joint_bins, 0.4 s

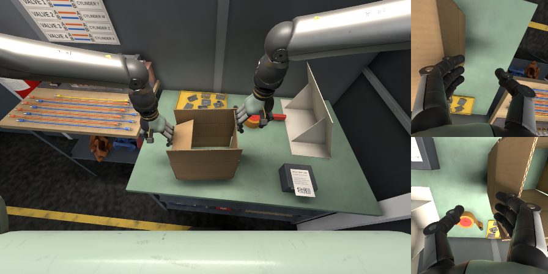R joints 119 30 -125 108 -64 18 73, 515 -173 269, 0 0 -100, -2 100 0, 59, tips 0 -39 145, 23 38 147, 0 37 146, -23 36 146. L joints 108 32 -126 106 -61 8 72, 507 190 185, 0 1 -100, -1 100 1, 59, tips 0 40 145, 23 -35 147, 0 -37 146, -23 -38 147. Torso joints 833. Base. Head 0 55. Camera 127 -1 748, 57 0 -82, 0 -100 0

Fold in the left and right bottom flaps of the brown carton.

114 108 136 120 131 122 143 120 128 128 128 128 128 128 128 129 127 128 129 128 128 128 128 128 128 128 128 120 128 128 128 128 127 128 128 127 128 128 128 128 128 128 128 128 128 128
